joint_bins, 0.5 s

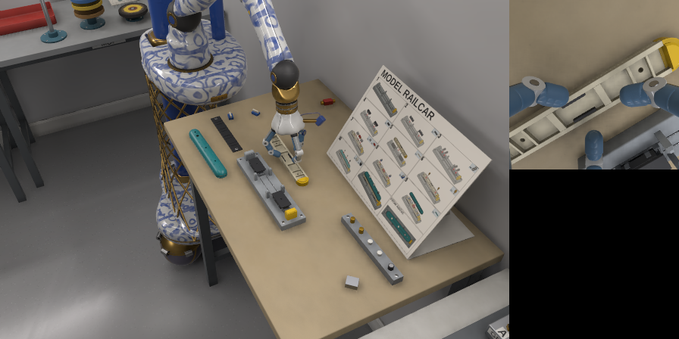R joints -23 45 -14 91 12 36 67, 600 114 27, 16 -1 -99, 46 -88 8, 50, tips 0 -33 134, 29 17 134, -29 17 134. Torso joints 581. Base. Camera 1553 -383 950, -69 28 -67, 40 91 -3

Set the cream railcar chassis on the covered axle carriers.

129 132 129 131 129 121 127 90 128 128 128 128 128 128 128 128 128 128 128 128 128
